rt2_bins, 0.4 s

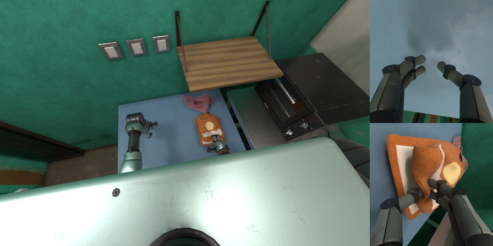R 357 -248 78, 82 -1 -58, 58 0 82, 1, tips 0 -19 144, 12 0 146, -12 -3 145. L 476 163 70, 14 -9 -99, -99 1 -14, 21, tips 0 20 145, 12 -19 147, -12 -19 147. Base. Head -10 64. Camera 113 -11 866, 43 -8 -90, -17 -99 0

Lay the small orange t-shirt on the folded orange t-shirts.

0 125 128 120 128 128 128 255 128 128 128 128 128 128 128 128 128 128 128 128 128 128 128 212 128 128 128 128 128 128 128 128 128 128 128 128 128 128
